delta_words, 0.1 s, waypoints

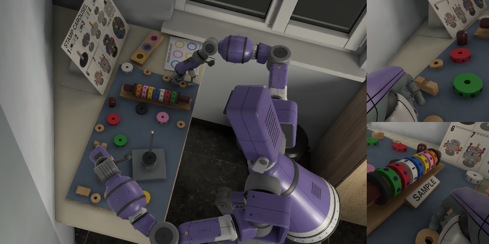R 174 1530 1153, 1 94 -34, -100 0 -4, 18, tips 17 23 107, 18 68 108, 6 44 68, -10 40 60. L -112 1506 752, 25 94 23, 67 0 -74, 27, tips 16 -18 107, 16 -75 108, 6 -44 74, -10 -40 66. Base. Camera 1539, 10 84 53, 99 -12 0

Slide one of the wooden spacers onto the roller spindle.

R left 8 up 37 near 22 close 14t501509497i501490496m500500497r500501497 L right 0 tipaway 0 open 1t500500501i500501500m500500500r500500500 B500500500
